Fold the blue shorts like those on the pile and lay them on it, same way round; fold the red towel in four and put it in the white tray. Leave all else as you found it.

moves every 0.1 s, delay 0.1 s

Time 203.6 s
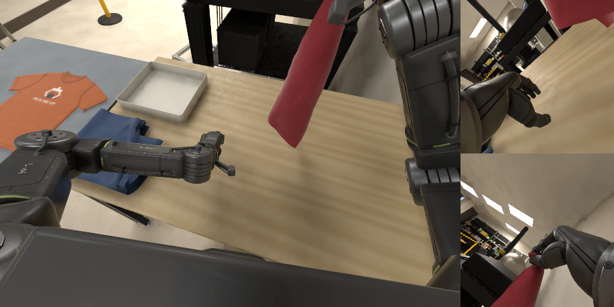C559 R550518361493537593497407537000t512535605i519542606m503540606r489538602l477540592e599578285 L493630335505597525483526405043t513489604i518433605m503432605r489432602l477431592e412582298 E508558

hold
hold
hold
hold
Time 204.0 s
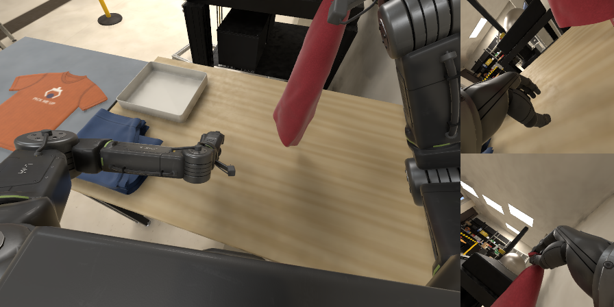C559 R550518361493537593497407537000t512535605i519542606m503540606r489538602l477540592e599578285 L493630335505597525483526405043t513489604i518433605m503432605r489432602l477431592e412582298 E508558

hold
hold
hold
hold
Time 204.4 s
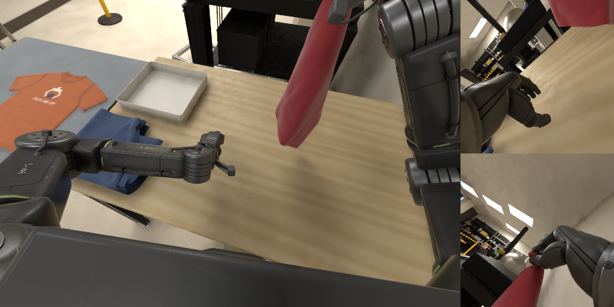C559 R550518361493537593497407537000t512535605i519542606m503540606r489538602l477540592e599578285 L493630335505597525483526405043t513489604i518433605m503432605r489432602l477431592e412582298 E508558

hold
hold
hold
hold
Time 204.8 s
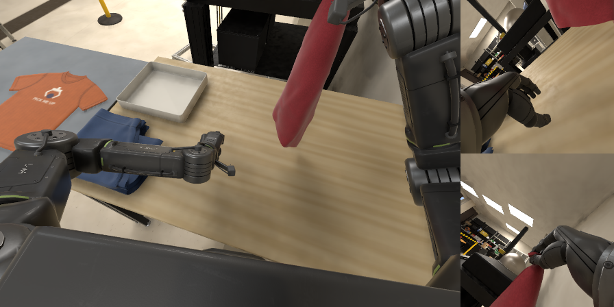C559 R550518361493537593497407537000t512535605i519542606m503540606r489538602l477540592e599578285 L493630335505597525483526405043t513489604i518433605m503432605r489432602l477431592e412582298 E508558

hold
hold
hold
hold
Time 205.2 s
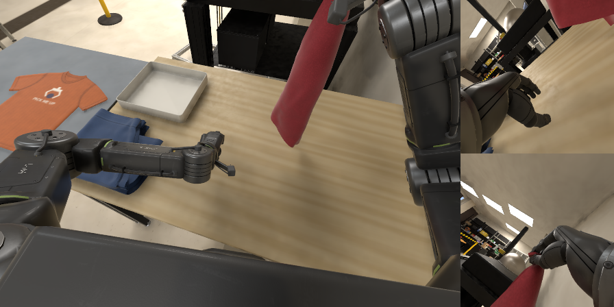C559 R550518361493537593497407537000t512535605i519542606m503540606r489538602l477540592e599578285 L493630335505597525483526405043t513489604i518433605m503432605r489432602l477431592e412582298 E508558

hold
hold
hold
hold
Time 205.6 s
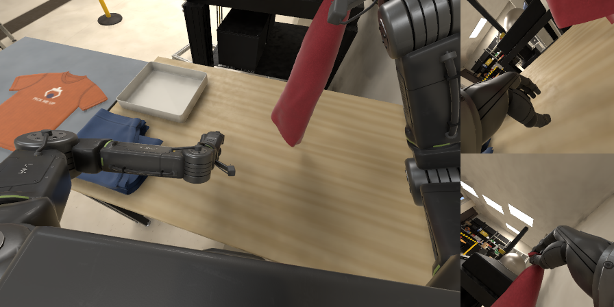C559 R550518361493537593497407537000t512535605i519542606m503540606r489538602l477540592e599578285 L493630335505597525483526405043t513489604i518433605m503432605r489432602l477431592e412582298 E508558

hold
hold
hold
hold
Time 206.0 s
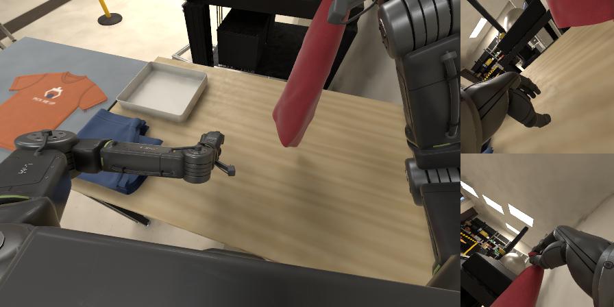C559 R550518361493537593497407537000t512535605i519542606m503540606r489538602l477540592e599578285 L493630335505597525483526405043t513489604i518433605m503432605r489432602l477431592e412582298 E508558

hold
hold
hold
hold
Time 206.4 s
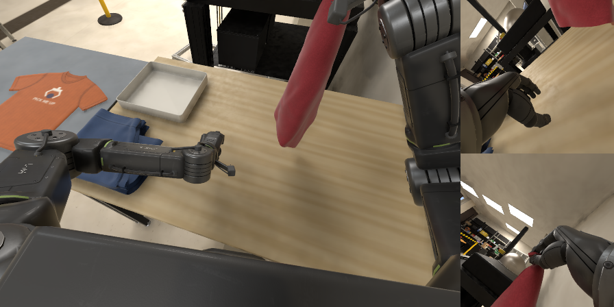C559 R550518361493537593497407537000t512535605i519542606m503540606r489538602l477540592e599578285 L493630335505597525483526405043t513489604i518433605m503432605r489432602l477431592e412582298 E508558

hold
hold
hold
hold
